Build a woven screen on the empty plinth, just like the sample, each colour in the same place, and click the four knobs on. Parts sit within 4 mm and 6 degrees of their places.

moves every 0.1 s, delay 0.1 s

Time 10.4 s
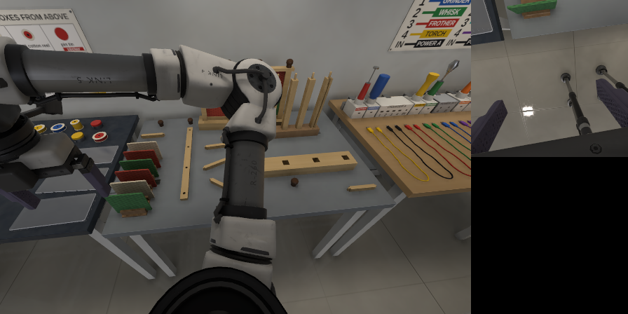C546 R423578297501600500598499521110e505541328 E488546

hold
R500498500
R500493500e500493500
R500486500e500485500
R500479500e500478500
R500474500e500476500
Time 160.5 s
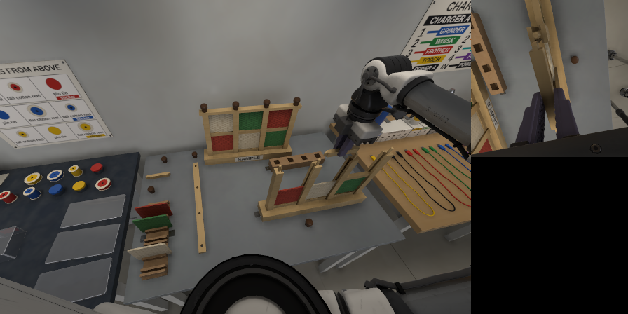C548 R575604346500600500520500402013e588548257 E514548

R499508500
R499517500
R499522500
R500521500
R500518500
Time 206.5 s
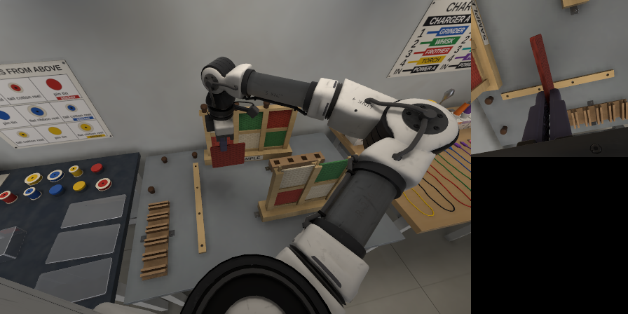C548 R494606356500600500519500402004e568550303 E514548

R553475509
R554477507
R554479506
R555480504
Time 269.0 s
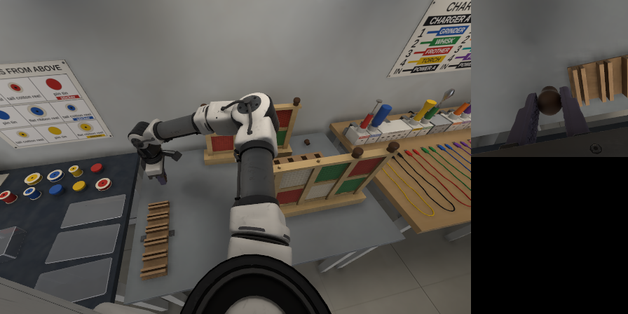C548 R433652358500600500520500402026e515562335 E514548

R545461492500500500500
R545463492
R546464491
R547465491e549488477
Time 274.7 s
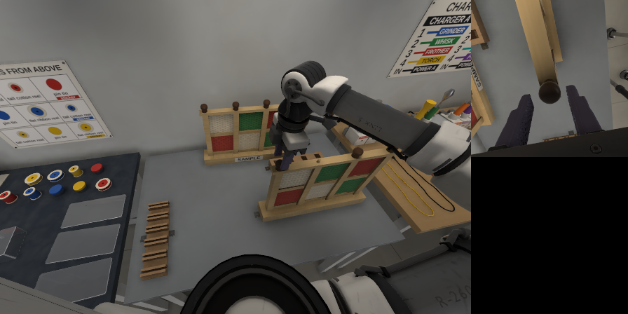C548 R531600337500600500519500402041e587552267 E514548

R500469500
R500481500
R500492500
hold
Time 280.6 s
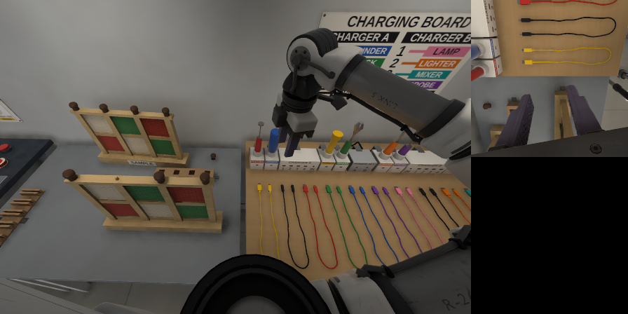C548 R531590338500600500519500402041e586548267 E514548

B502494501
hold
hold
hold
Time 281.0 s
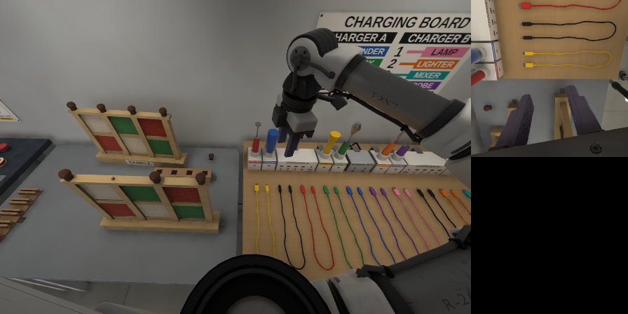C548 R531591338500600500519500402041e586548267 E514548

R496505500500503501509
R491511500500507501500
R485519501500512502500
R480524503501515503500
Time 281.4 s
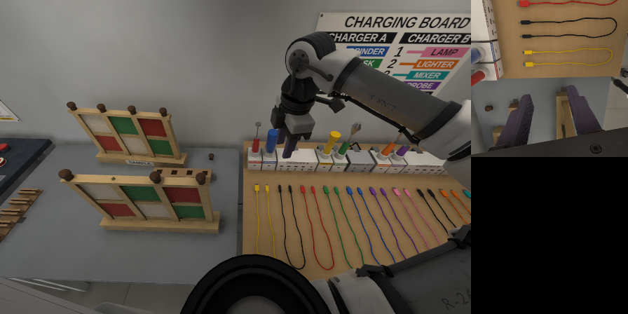C548 R529593338499600500513500401044e586549268 E514548

R477528504501517503500
R476529505501518503500
R476530506501519504500
R476530508502519504500
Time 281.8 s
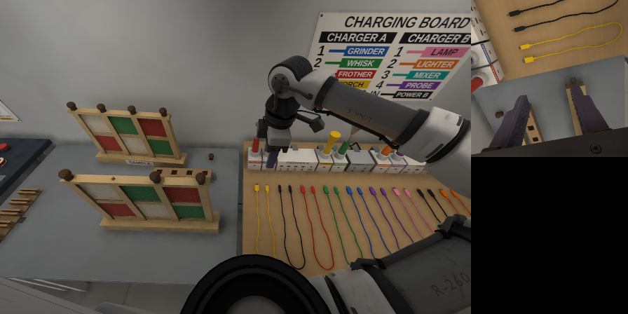C548 R520604339495600502489502401050e585550273 E514548

R476530509502519504500
R475529511502518504500
R475529513501518504500
R476529516501519503500
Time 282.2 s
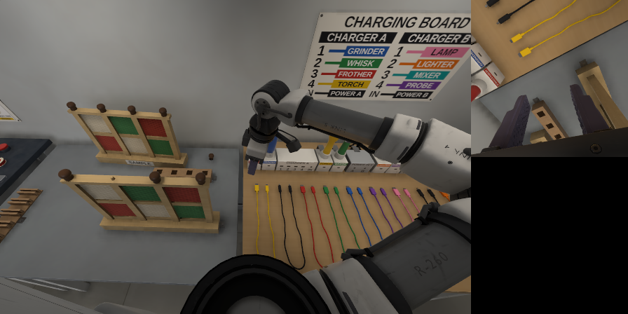C548 R510616343491599506464503407050e583553281 E514548

R476530518502519503500
R476530519502519503500
R476530521502519503500
R476529524502519503500
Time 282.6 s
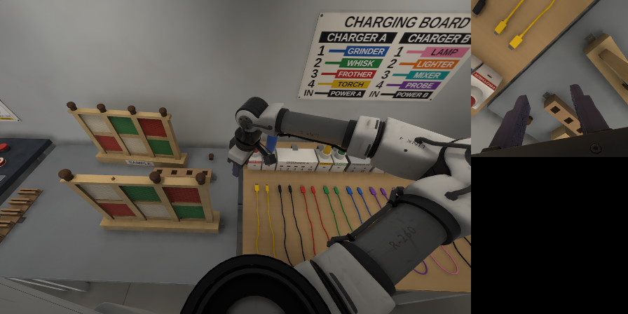C548 R501629350490599510440502420050e578556292 E514548

R476529528503519503500
R476529531503518503500
R476530534503518503500
R476530537503519502500
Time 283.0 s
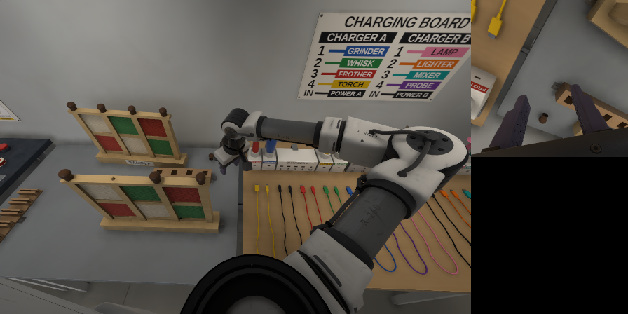C548 R491640362489598516422502438050e570563305 E514548

R476529541503519502500
R477528545503518502500
R478528547503518502500
R479527548503517501500
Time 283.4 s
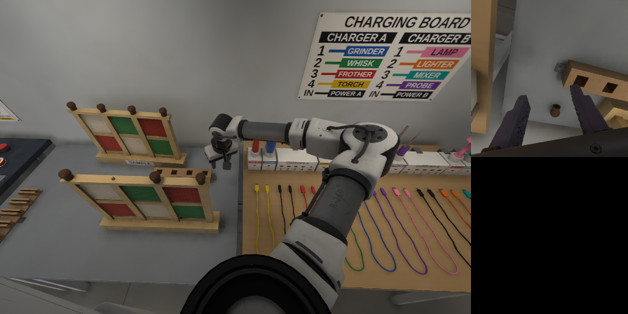C548 R482652378492597522409501460050e557572318 E514548

R479526548504517501500
R479526548504517501500
R480525546503516501500
R482523543503515501500
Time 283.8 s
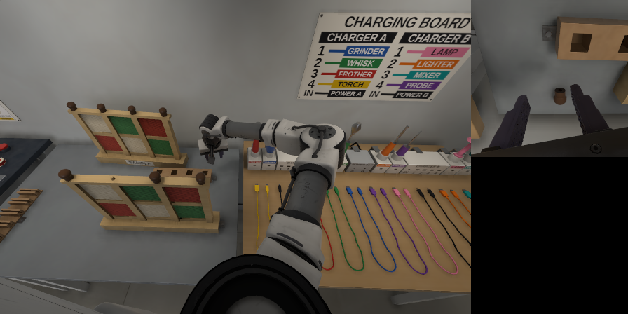C548 R473663397496596527402501482050e541581328 E514548

R487518534503512501500
R491512523502508501500
R496505512
R498501505501501500500
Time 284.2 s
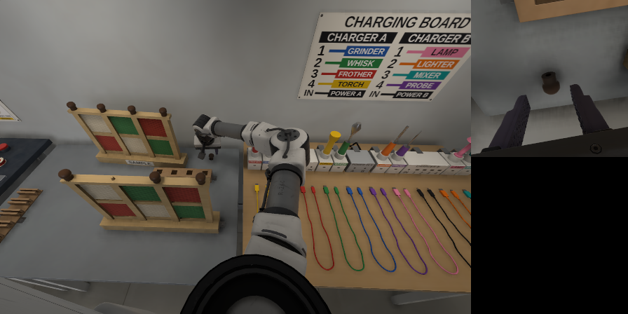C548 R468669409499595530400500497050e531586332 E514548

R500500501
hold
hold
R501507503
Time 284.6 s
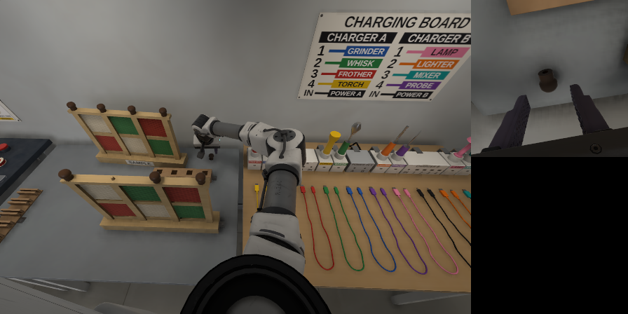C548 R468669410499595531400500497050e531586332 E514548

R501514505
R501521507
R501521507
R501521507
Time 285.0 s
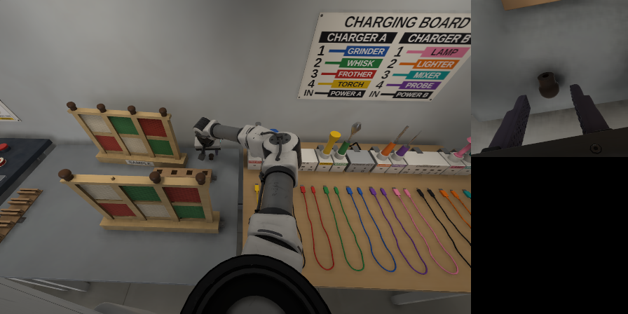C548 R468676412499595531400500497050e528591333 E514548

R500518506
R500515505
R500510503
R500505501
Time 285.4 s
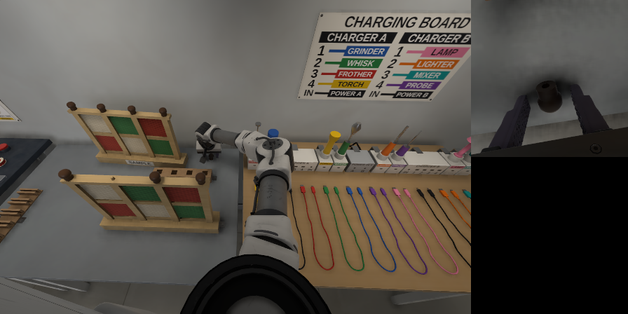C548 R468682414499595531400500497050e525595333 E514548

hold
R500500500
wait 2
R500500500500501500460
R500500500500501500460
R500500500500500500460
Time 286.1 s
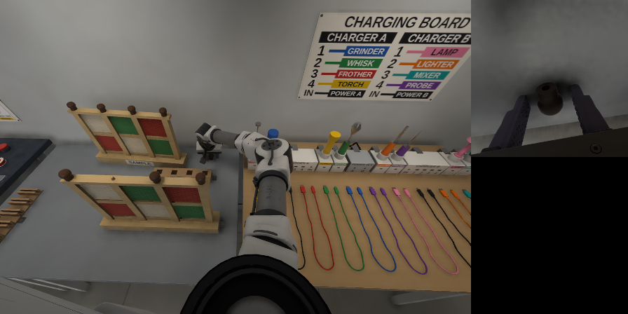C548 R468683415499595531400500498050e524595333 E514548

hold
R500500500500500500464
hold
R500495500
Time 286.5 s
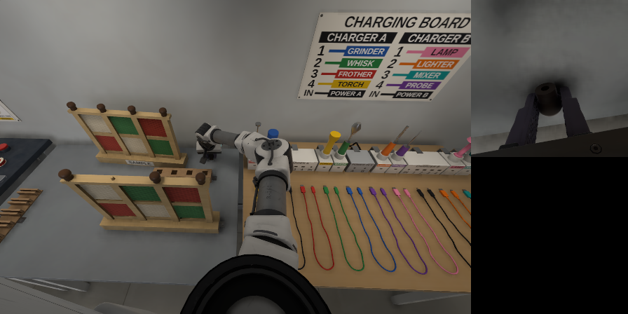C548 R468683415499595531400500497026e524595333 E514548

R500487500
R499479499501498501500
R497475495503494501500
R496471491506489502500
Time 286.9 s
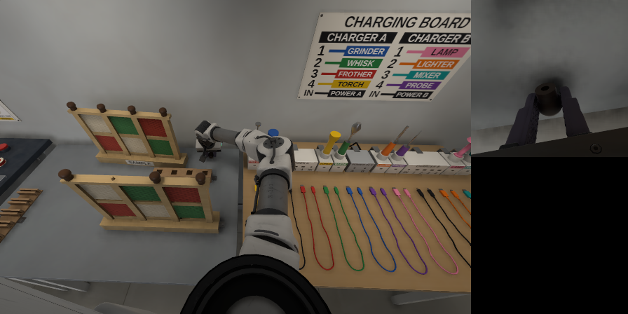C548 R468677414498595532400500496026e528591332 E514548

R495466487508485502500
R494463485508484503500
R492462484508483504500
R492464485508483505500
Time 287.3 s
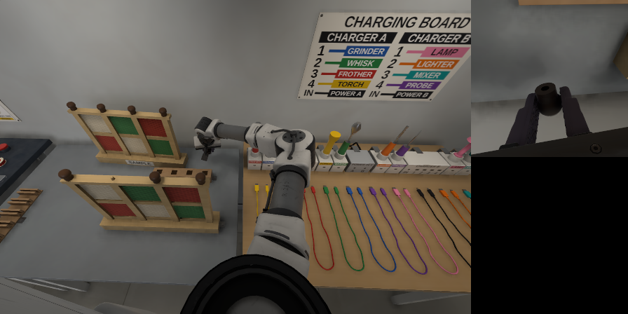C548 R466664409488591540403498476026e540582329 E514548

R491465485508483505500
R491465484508483505500
R490466484508483506500
R490467484508483507500
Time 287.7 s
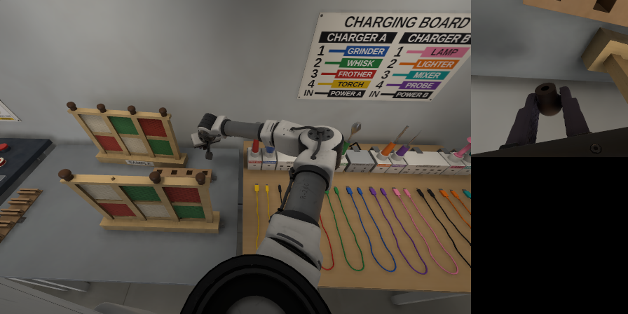C548 R462650402472585546412496453026e551577323 E514548

R490468484507483507500
R490468484506483507500
R489469484506483507500
R489470483506483508500
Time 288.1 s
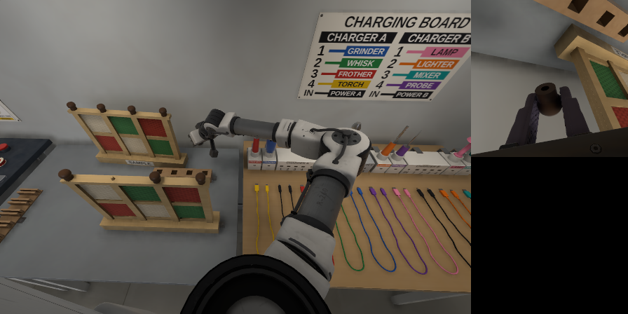C548 R458637396454577545425494434026e559575318 E514548

R489471483506483508500
R489472483506483508500
R488472483505483508500
R488473483505483509500
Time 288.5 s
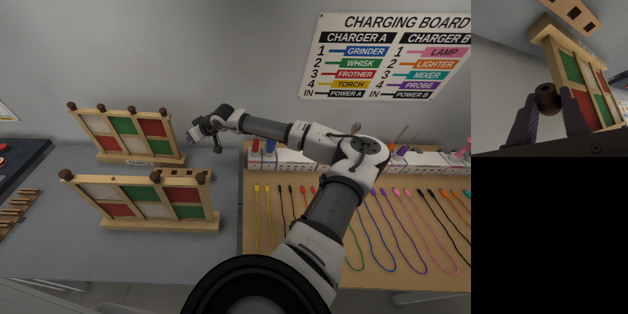C548 R453625389437567538444493418026e564578313 E514548

R489473483505483509500
R488475482505483509500
R487476481504483509500
R486478480503483509500
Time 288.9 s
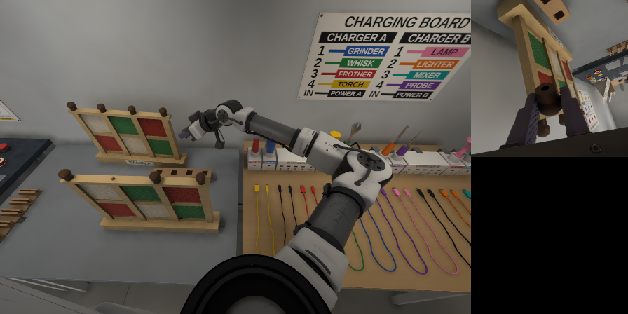C548 R449615382422557525465494407026e566588311 E514548

R486479479502482509500
R485480478502482510500
R485482478501483510500
R484483478501483510500
